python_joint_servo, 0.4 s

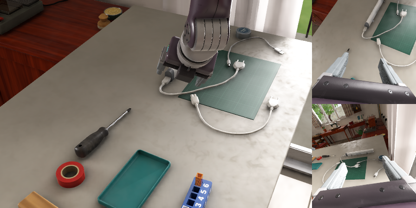R joints -2 9 86 78 -65 -70 -167, 398 14 244, 41 87 -29, 89 -45 -11, 94. L joints 100 50 5 121 79 39 -21, 139 521 186, 62 5 -79, -29 -91 -29, 80. Torso joints 840. Camera -562 689 674, 77 -12 -62, -17 -99 -1
right.servo_j([-0.036, 0.153, 1.496, 1.368, -1.133, -1.220, -2.911])
right.gripper.move(0.094)
left.servo_j([1.748, 0.866, 0.090, 2.112, 1.384, 0.676, -0.367])
left.gripper.move(0.080)
torso.move(0.840)

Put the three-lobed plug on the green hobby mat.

right.servo_j([-0.035, 0.154, 1.496, 1.368, -1.134, -1.220, -2.911])
left.servo_j([1.365, 0.790, 0.276, 2.100, 2.048, 0.525, -0.779])
left.gripper.move(0.052)
